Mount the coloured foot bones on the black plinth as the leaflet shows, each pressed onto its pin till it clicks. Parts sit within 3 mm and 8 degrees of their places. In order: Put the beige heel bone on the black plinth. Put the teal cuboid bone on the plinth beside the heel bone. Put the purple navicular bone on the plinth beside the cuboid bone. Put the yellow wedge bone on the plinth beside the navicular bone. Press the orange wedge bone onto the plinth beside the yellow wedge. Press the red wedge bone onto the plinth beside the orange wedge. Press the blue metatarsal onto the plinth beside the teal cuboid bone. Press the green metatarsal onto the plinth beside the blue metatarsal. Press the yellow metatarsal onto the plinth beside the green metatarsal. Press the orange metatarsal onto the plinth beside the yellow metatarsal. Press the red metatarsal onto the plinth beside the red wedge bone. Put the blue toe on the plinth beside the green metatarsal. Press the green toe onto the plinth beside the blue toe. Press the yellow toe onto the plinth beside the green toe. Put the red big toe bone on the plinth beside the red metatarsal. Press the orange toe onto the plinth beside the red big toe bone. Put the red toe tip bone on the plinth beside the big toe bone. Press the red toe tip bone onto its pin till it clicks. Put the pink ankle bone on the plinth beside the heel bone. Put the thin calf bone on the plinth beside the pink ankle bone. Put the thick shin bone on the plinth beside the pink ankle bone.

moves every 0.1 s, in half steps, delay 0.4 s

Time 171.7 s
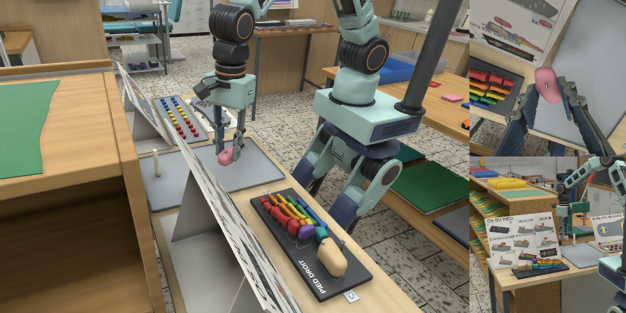C533 R499599398500600500410500544033e552486453

R574518409500450500500
R575518406497452499500
R573520407497456499500
R567520416498464501500
R560520428498470501500
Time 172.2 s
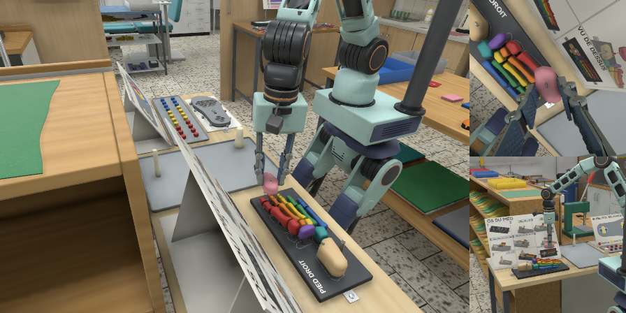C533 R522603376500600501400500493033e554489444

R545520449497478499500
R527518471499488498500
R511510487
hold
R499500503498500501500
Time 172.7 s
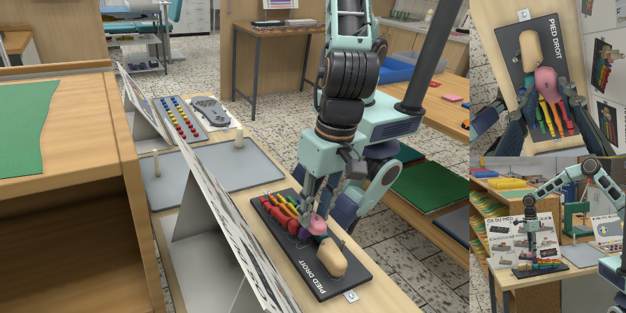C533 R541609352500600501410500456033e555498428

hold
R500500500
hold
hold
R500504500
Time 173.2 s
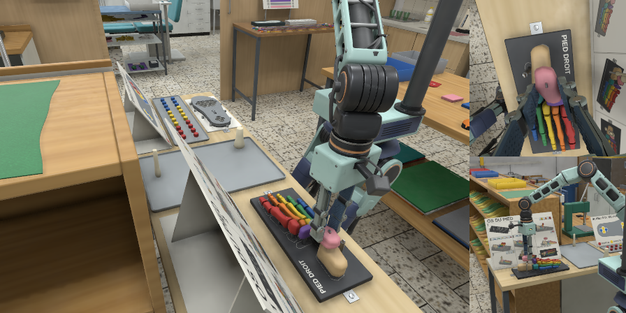C533 R544611348500600501413501451033e555501425

R499510498
R500514500
R498514501
R498514501
R500516500
